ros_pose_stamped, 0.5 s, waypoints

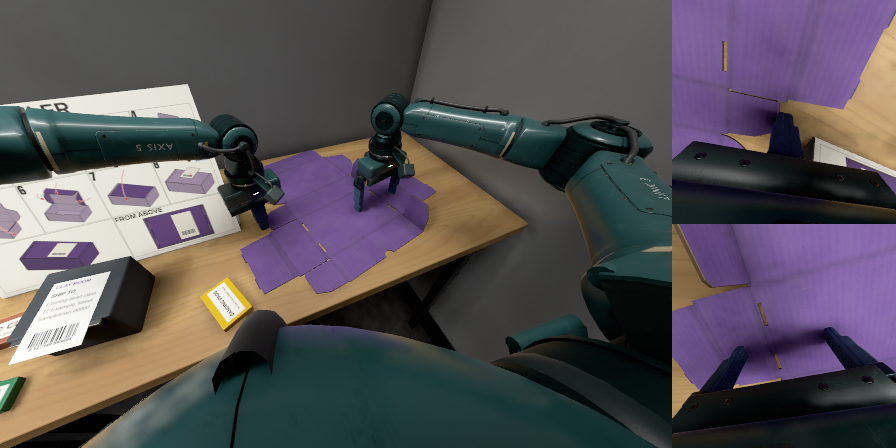R 501 -247 15, 0 0 -100, -34 94 0, 109. L 492 42 12, 0 0 -100, -34 94 0, 0. Base. Head -16 48. Camera 103 -22 397, 65 -19 -74, -28 -96 0
right_pose: {position: {x: 0.5010, y: -0.2472, z: 0.0148}, orientation: {x: -0.171, y: 0.985, z: 0.000, w: 0.001}}
right_gripper: {position: 0.1086}
left_pose: {position: {x: 0.4916, y: 0.0418, z: 0.0121}, orientation: {x: -0.172, y: 0.985, z: 0.001, w: 0.003}}
left_gripper: {position: 0.0000}
base: {forward: 0.0000, left: 0.0000, turn_left: 0.000}
head: {pan: -0.286, tilt: 0.831}

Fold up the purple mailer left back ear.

right_pose: {position: {x: 0.5010, y: -0.2472, z: 0.0018}, orientation: {x: -0.171, y: 0.985, z: -0.008, w: -0.001}}
right_gripper: {position: 0.1093}
left_pose: {position: {x: 0.4971, y: 0.0294, z: 0.0371}, orientation: {x: -0.172, y: 0.985, z: 0.000, w: 0.001}}
base: {forward: 0.0001, left: -0.0001, turn_left: 0.000}
